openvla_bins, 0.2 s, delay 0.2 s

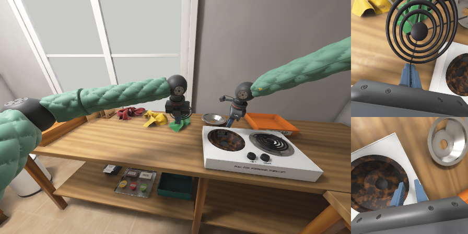R 308 38 674, -6 74 67, 39 -60 70, 26. L 15 23 621, 5 72 69, 99 6 -14, 2. Base. Camera 463, 0 -89 -46

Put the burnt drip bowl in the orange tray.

121 130 127 130 121 113 60 127 127 128 130 128 128 0 128 128 128
